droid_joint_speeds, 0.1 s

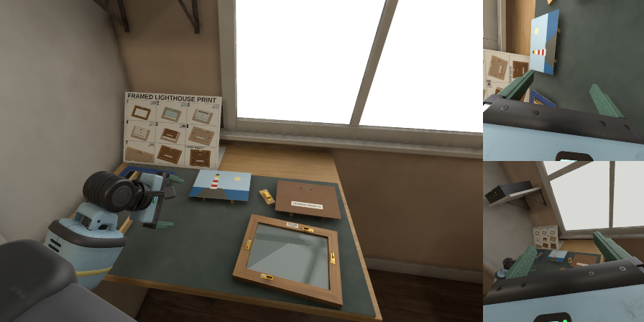R joints 75 41 -20 133 -116 69 33, 437 -133 519, 71 70 -11, 69 -72 -7, 110. L joints 15 26 19 123 35 -88 99, 455 413 124, 68 -5 -73, -73 -16 -66, 110. Torso joints 497. Base. Head 26 35. Camera 120 39 589, 74 36 -57, 44 -90 0

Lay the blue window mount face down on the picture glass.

[0.00, 0.00, -0.01, 0.00, 0.00, 0.00, 0.00, 0.00, -0.28, 0.03, 0.52, -0.21, 0.14, 0.67, -0.49, 0.00, 0.000, 0.000, 0.000, 0.00, 0.00, 0.00]
